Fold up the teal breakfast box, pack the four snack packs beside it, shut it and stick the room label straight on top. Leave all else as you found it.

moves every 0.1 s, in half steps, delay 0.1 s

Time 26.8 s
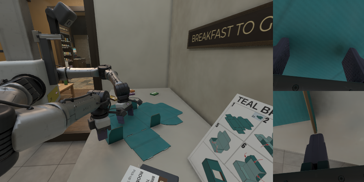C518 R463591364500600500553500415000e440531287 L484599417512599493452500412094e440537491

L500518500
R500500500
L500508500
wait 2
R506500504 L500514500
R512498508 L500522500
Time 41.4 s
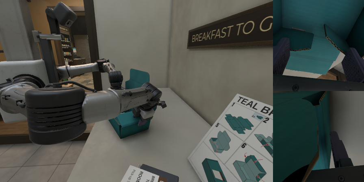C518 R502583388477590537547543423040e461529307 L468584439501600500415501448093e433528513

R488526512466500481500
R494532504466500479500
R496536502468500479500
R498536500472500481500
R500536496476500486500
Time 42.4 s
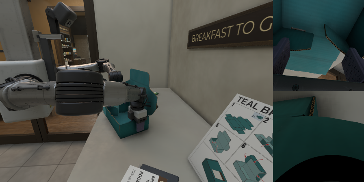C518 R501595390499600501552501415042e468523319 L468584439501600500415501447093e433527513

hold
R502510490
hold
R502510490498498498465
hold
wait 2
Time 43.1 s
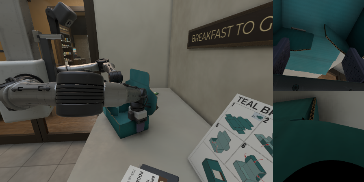C518 R501596390499600502553502415042e468524319 L468584439501600500415501447093e433528512

hold
hold
hold
R502508488496498496500
R498510490
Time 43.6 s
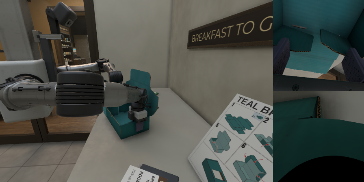C518 R501596390498600502551503414023e468524319 L468584440501600500415501447093e433528513

R486510490496502494500e496496494
R472510487496506496500e492492488
R472510489
R480510500498498498500
R486510502500496500500
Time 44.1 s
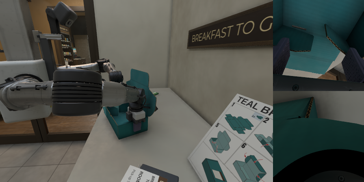C518 R499596388500600500546500411010e467523318 L468584439501600500415501447093e433528513

hold
hold
hold
R488514502
R488520502
R488526502
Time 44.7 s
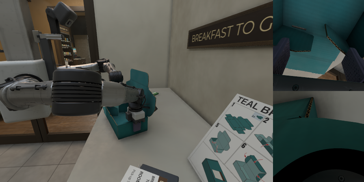C518 R499596388501600500545500411010e467523318 L468584439501600500415501448093e433528513

R486530502
R486532502
R488530502
R488528502
hold
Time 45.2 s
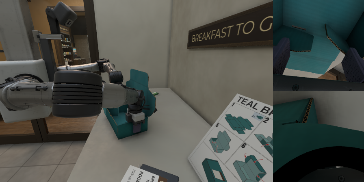C518 R499598388501600500545500411010e467524318 L468584439501600500415501447092e433528513

hold
R488514502500494502495
R488504502
R488498502
R490494502
hold
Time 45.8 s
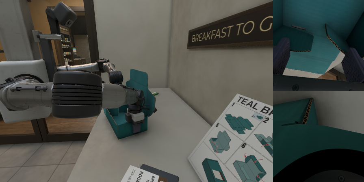C518 R499598388501600500545499410009e467524317 L468584439501600500415501448092e433528513

hold
hold
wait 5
R492504502
R492510502
R492512502
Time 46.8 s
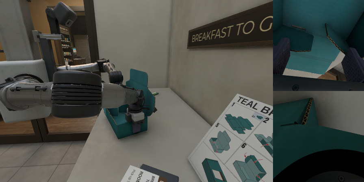C518 R498598388501600500544500410009e467524317 L468584439501600500415501448092e433528513

R492514504
R492520502
R490524502
hold
hold
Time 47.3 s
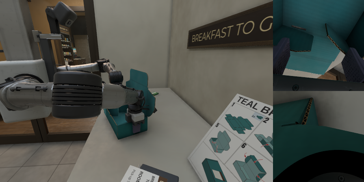C518 R498598388501600500544500410009e467524317 L468584439501600500415501447092e433528513

L496506498500498502460
L496490496500496502460
L488478508498486500460
R492526502 L476472526500474500500
L467478539500466500500
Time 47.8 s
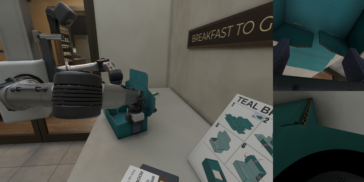C518 R498598388501600500545500411009e467524318 L467580440500600500419500441094e433526513

L467484541500464500500e475478540
L469492543500466502500
L473502544500466502460
L475512546500466502461
L475518548500466500500
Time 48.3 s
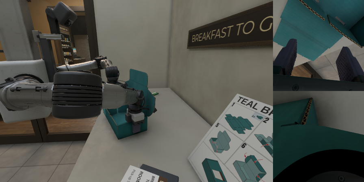C518 R498598388501600500545500411009e467524318 L460578451500600500443500418066e426522524

L475520548502466500500
L475520548502464502500
L475522546500466502500
L475522548500466500500e469502535
L475520548500466500500
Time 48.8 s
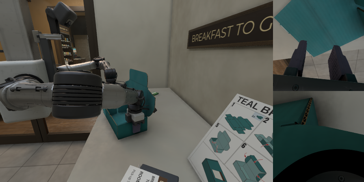C518 R498598388501600500545500411009e467524318 L455583463500600500472500404040e419525535

L477518548500466500500
L477520548500466502500
L477520546500466502500
L477520542500464500500
L479520540500464500500
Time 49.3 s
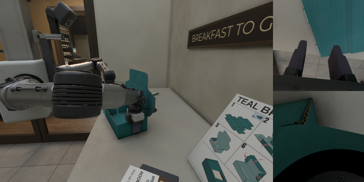C518 R498598388501600500545500411009e467524318 L450588476500600500505500400040e409527544

L483524542500466500500
L485528544502466500500
L489530540502466502500
L493532534500468502500
L496532520500480500500e494512504
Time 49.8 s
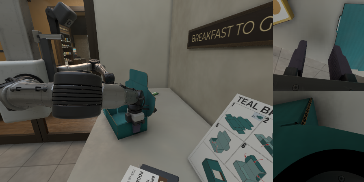C518 R498598388501600500545500411009e467524318 L447595486500600500537500407040e401531551

L496532508
L496526502
L494520502
hold
hold
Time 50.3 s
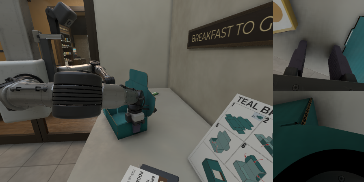C518 R498598388501600500545500411009e467524318 L447602487500600500542500409040e401534552

L496500502
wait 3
L494502504
L490502504
hold
hold
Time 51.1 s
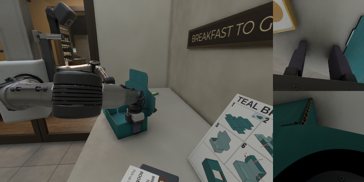C518 R498598388501600500545500411009e467524318 L447602488500600500542500409040e400534552

hold
L494502492500498500500
L492504482500496502500
L494504482
L498502490500498500500
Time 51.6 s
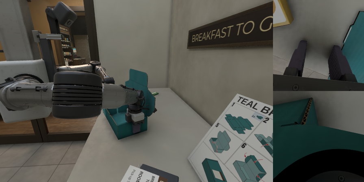C518 R498598388501600500545500411009e467524318 L446602485500600500544500410040e402535551

hold
L496500500
L496494500
L496488500498500500500
L496482498488500496500
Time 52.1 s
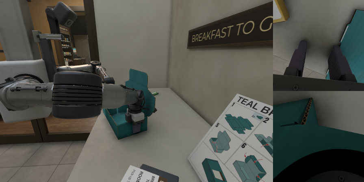C518 R498598388501600500545500411009e467524318 L446602484500600500545500411040e403535550

L498476496480502490500
L500472492474502486500
L504472486470500485500
L506472480470500485500e470504517
L510472474470500485500
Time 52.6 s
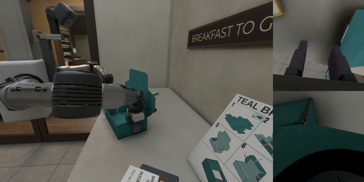C518 R498598388501600500546499411009e467524318 L447595482510597480543477413039e395536555

L513478466472500485500
L515486462474500488500
L517492460484502492500
L517500460
L515506466
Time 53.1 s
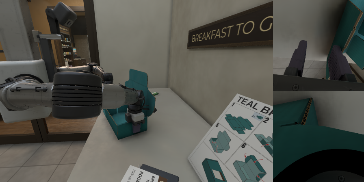C518 R498598388501600500546500411009e467524318 L452590473519590461540456419040e393538557

L508518476
L504532486
L500538492498500500500
L502516490488500496500e498514500
L506486480476500490500
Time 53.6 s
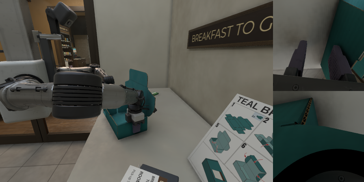C518 R498598388501600500546500411009e467524318 L455595468520589459539455420040e399541553

L511470470472500485500
L515468464472500487500
L517468458482500492500
L519470456
L521474452502500502500
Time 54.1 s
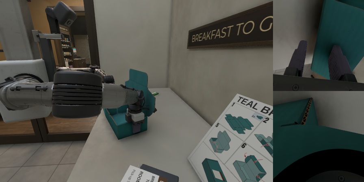C518 R498598388501600500546499411009e467524318 L459587458528577442534436431040e399544553

L521478450508500504500
L521486448520500510500e573460443
Re502512500 L521492448530500515500e579448425
L521502450534502517500e578452417
L519512456534502517500
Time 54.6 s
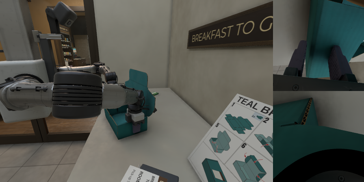C518 R498598388501600500546500411009e467524318 L466582444522587456539450422041e415536540

L511520472534500517500
L502526488534500519500
L496534498536500519500
L494538502536500517500
L494538504532500515500
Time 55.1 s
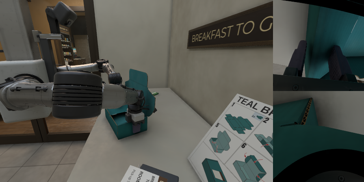C518 R498598388501600500546500411009e467524318 L469588438507599485544483412041e429529520

L494536506526500512500
L490532516516500508500
L486526524
L488520520
L492518510
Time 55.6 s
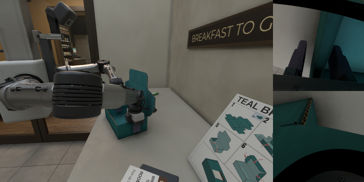C518 R498598388501600500546500411009e467524318 L468595441500600500544500410041e433529513

L494514504
hold
hold
hold
L492506506502500502466
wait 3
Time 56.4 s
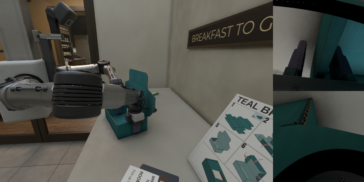C518 R498598388501600500546500411009e467524318 L468597441500600500544500410041e433531513

hold
hold
hold
hold
hold
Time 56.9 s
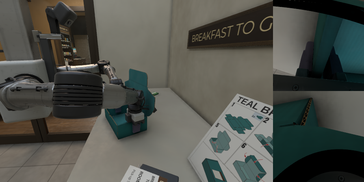C518 R498598388500600500546500411009e467524318 L468596440500600498545499411017e433531513

L496508502
L496508500
L496508500500500500497
hold
hold
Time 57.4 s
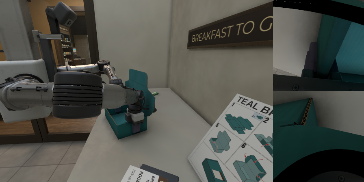C518 R498598388500600500546500411009e467524318 L467596441499600500545500411009e433530513

hold
hold
L496510500e502494494
L496514500e502502496
L496520500e502512498
L496526500e502516498
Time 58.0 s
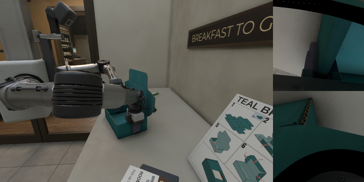C518 R498598388500600500546500411009e467524318 L467596441500600500545500411009e433530513

L496530500500502500504e502516498
L496532500e502516498
L494528498
hold
hold
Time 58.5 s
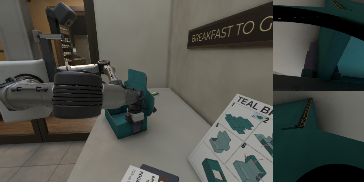C518 R498598388500600500546500411009e467524318 L468598441500600500545500411009e433530512

hold
hold
hold
R492524498500496502517 L494524498500502500517
hold
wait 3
